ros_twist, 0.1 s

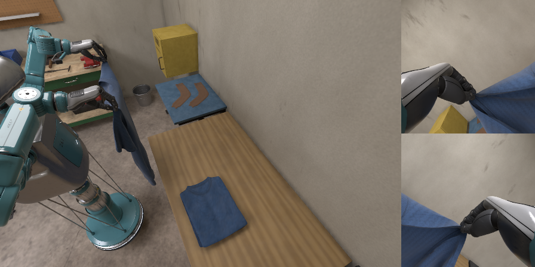R 414 -205 1492, 58 -1 -82, 82 0 58, 0, tips 15 40 125, 22 48 125, 5 46 124. L 416 196 1493, 57 0 -82, -82 0 -57, 0, tips 12 -40 124, 21 -46 124, 5 -49 126. Base. Camera 491 -811 1924, 26 61 -75, 91 -41 -2

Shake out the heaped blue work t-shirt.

right_twist: {linear: {x: 0.000, y: 0.000, z: 0.000}, angular: {x: 0.00, y: 0.00, z: 0.00}}
right_gripper: {position: 0.000}
right_thumb: {thumb_x: 0.000, thumb_y: 0.000, thumb_z: 0.000}
right_index: {index_x: 0.000, index_y: 0.000, index_z: 0.000}
right_middle: {middle_x: 0.000, middle_y: 0.000, middle_z: 0.000}
left_twist: {linear: {x: 0.000, y: 0.000, z: 0.000}, angular: {x: 0.00, y: 0.00, z: 0.00}}
left_gripper: {position: 0.000}
left_thumb: {thumb_x: 0.000, thumb_y: 0.000, thumb_z: 0.000}
left_index: {index_x: 0.000, index_y: 0.000, index_z: 0.000}
left_middle: {middle_x: 0.000, middle_y: 0.000, middle_z: 0.000}
cmd_vel: {linear: {x: 0.000, y: 0.000}, angular: {z: 0.00}}
